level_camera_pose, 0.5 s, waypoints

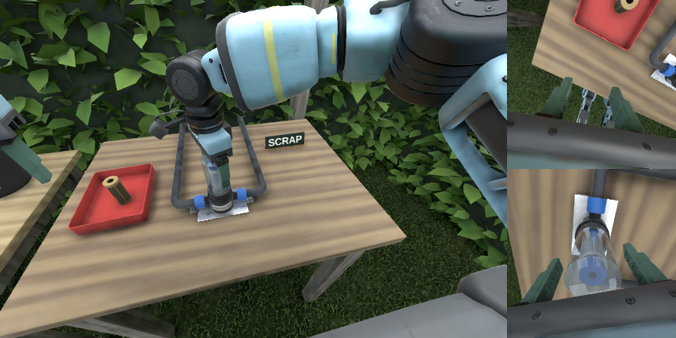R -89 309 316, 1 100 0, -55 0 83, 85. L -356 205 186, 0 100 0, 89 0 46, 52. Base. Camera 450, 0 69 72, 100 0 0
R478577329501600500445500583085 L411551297500600500589500546052 B500500500

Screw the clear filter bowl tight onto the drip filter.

R478561329501600500445501584085
